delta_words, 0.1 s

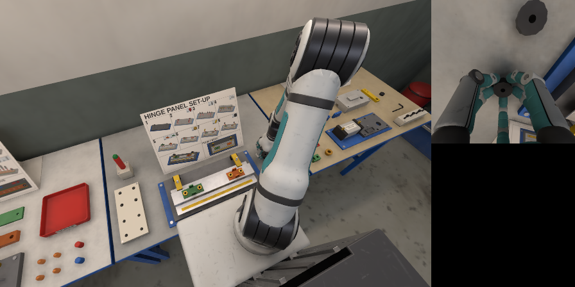R 245 797 482, 0 100 -1, -99 0 12, 33, tips 0 -23 147, 22 -7 147, 14 20 147, -15 21 147, -24 -8 147. Base. Head -23 55. Camera 818, 0 82 57, 100 0 0

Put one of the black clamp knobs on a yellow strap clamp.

R right 0 close 15t500503498i495501497m497496497r502497498l506502498 B500500500
